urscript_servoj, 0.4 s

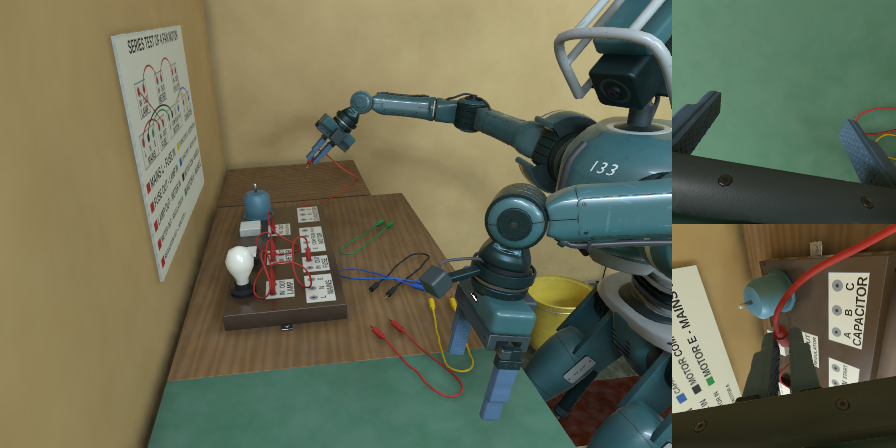R joints 112 75 -107 61 106 -53 66, 577 -610 196, 71 1 -71, -70 -10 -70, 11. L joints -25 121 27 108 -69 71 -149, 443 358 174, 19 0 -98, 0 -100 0, 110. Torso joints 320. Base. Camera 641 859 595, -8 -92 -38, -99 10 -5
servoj([1.9548, 1.3006, -1.8647, 1.0718, 1.8492, -0.9308, 1.1577]) # right
rq_move(230) # right
servoj([-0.4330, 2.1186, 0.4652, 1.8815, -1.1986, 1.2357, -2.6078]) # left
rq_move(0) # left
set_torso([0.320])
set_base([0.000, 0.000, 0.0000])

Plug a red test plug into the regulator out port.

servoj([1.8986, 1.2348, -1.8538, 1.0816, 1.8137, -0.8768, 0.9356]) # right
rq_move(255) # right
